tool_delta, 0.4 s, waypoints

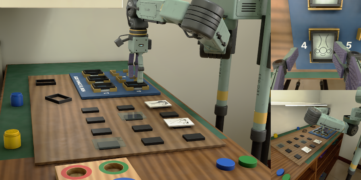R 14 336 1383, 0 100 0, -27 0 96, 70. Base. Camera 1209, 1 27 96, 100 -2 0

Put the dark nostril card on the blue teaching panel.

R489338496501500503500 B500500500
